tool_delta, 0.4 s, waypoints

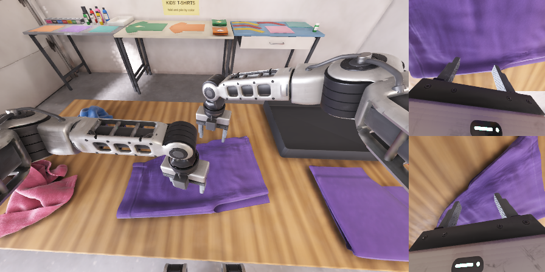R 31 439 392, 0 100 0, 96 0 -26, 76. L -47 439 196, 0 100 0, 96 0 -27, 74. Base. Head 0 48. Camera 520, 0 74 67, 100 0 0

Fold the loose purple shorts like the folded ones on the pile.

R486481505500500479499 L493534505499500478505 B500500500
